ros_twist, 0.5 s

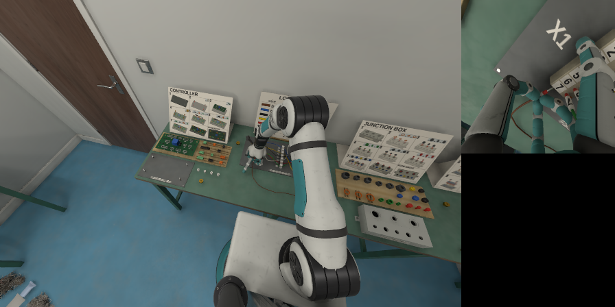R 558 198 876, -8 4 -100, -14 -99 -3, 4, tips 0 -9 132, 94 -31 143, 7 8 133, -7 8 133, -97 -32 142. Base. Camera 11 206 1760, 53 14 -83, 25 -97 0

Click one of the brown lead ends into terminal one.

twist: {linear: {x: 0.013, y: 0.003, z: 0.010}, angular: {x: -0.23, y: 0.05, z: 0.02}}
gripper: {position: 0.000}
thumb: {thumb_x: 0.000, thumb_y: 0.001, thumb_z: -0.002}
index: {index_x: -0.002, index_y: 0.001, index_z: 0.001}
middle: {middle_x: 0.001, middle_y: -0.001, middle_z: 0.000}
ring: {ring_x: 0.001, ring_y: -0.002, ring_z: -0.001}
little: {little_x: 0.004, little_y: 0.001, little_z: 0.004}
cmd_vel: {linear: {x: 0.000, y: 0.000}, angular: {z: 0.000}}
